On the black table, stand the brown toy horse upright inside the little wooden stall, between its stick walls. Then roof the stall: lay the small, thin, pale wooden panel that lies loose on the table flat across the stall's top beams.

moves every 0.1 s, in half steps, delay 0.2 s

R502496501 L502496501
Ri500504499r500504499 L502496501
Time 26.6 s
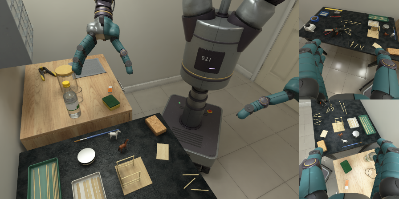C542 R455617432505568427401495488201t500381732i537616735m500616735r463616735e474456534 L611617343436557449438500578202t500620732i537383734m500383734r463383734e685461414

Ri500517493r500517493
Ri500527487r500527487
Ri500531483r500531483
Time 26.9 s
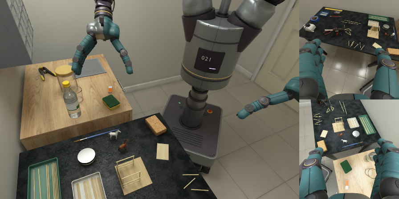C542 R455617432505568427401495488201t500381732i537619734m500616735r463619734e474456534 L611617343436557449438500578202t500620732i537383734m500383734r463383734e685461414

Ri500522486r500522486
Ri500520485r500520485
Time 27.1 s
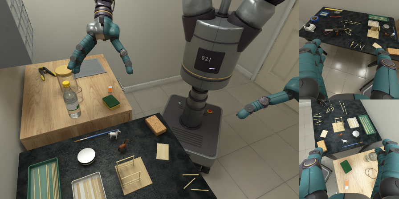C542 R455617432505568427401495488201t500381732i537638725m500616735r463638725e474456534 L611617343436557449438500578202t500620732i537383734m500383734r463383734e685461414

Ri500513489r500513489
hold
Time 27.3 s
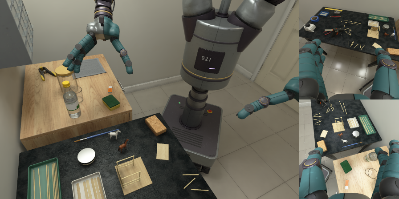C542 R455617432505568427401495488201t500381732i537653716m500616735r463653716e475456534 L611617343436557449438500578202t500620732i537383734m500383734r463383734e685461414

Rt500501500i500503497r500503497
R503498499t500506500m500494500
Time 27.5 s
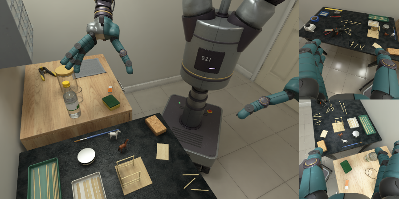C542 R455617432505568427401495488201t500380732i537662708m500616735r463662708e475456534 L611617343436557449438500578202t500620732i537383734m500383734r463383734e685461414

R505500494502498501500t500511500m500489500
R508504488503496504500t500511500m500489500
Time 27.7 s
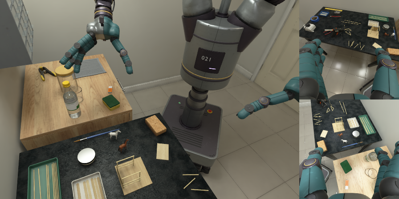C542 R455617432505568427401495488201t500381732i537664707m500616735r463664707e475456534 L611617343436557449438500578202t500620732i537383734m500383734r463383734e685461414

R508504482505496504500t500509499m500489499
R510506478505496504500t500507499m500489499
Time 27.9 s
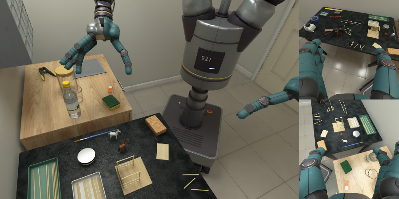C542 R455617431506568427401494487190t500389732i537664707m500607735r463664707e474456534 L611617343436557449438500578202t500620732i537383734m500383734r463383734e685461414

R511506476506494505500t500506500m500489500
R511508476508492506500t500507500m500488500
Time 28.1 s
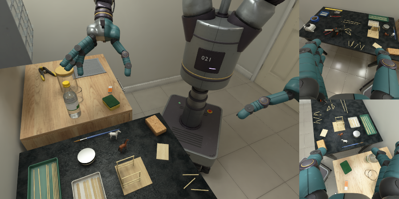C542 R456618429506569428401493485177t500394732i537664707m500600735r463664707e474456532 L611617343436557449438500578202t500620732i537383734m500383734r463383734e685461414

R512506475508492506500t500508500m500487500
R512508475510492507500t500508500m500488500
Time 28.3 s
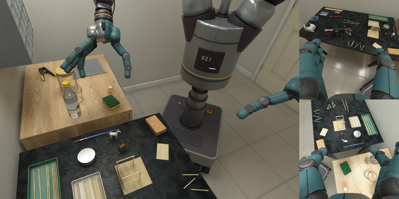C542 R457620426506571430402492483167t500398732i537664707m500593734r463664707e474457530 L611617343436557449438500578202t500620732i537383734m500383734r463383734e685461414

R509508476509492509500t500508500m500488500
R509508476509492509500t500508499m500488500
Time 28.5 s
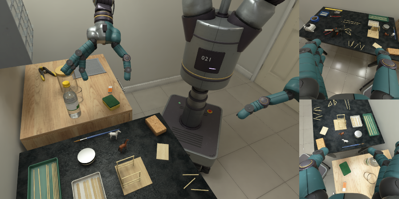C542 R458621423507573432403490479153t500403732i537664707m500585734r463664707e474457528 L611617343436557449438500578202t500620732i537383734m500383734r463383734e685461414

R511508476509492509500t500509499m500488500
R510506478509490509500t500510500m500488500
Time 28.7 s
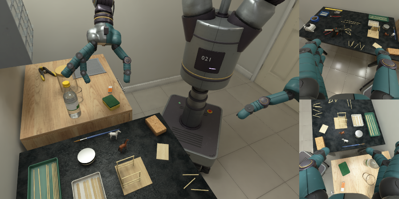C542 R459622421507576435404488476141t500407732i537664707m500577734r463664707e474457525 L611617343436557449438500578202t500620732i537383734m500383734r463383734e685461414

R510506478509490509500t500510500m500488500
R509508480508492511500t500510500m500488500
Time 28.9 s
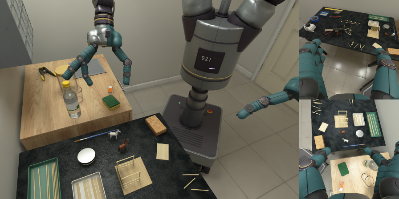C542 R460624418507578438405486472128t500413732i537664707m500570734r463664707e474457523 L611617343436557449438500578202t500620732i537383734m500383734r463383734e685461414

R512508479508492511500t500511500m500488500
R512506479508490511500t500511500m500488500
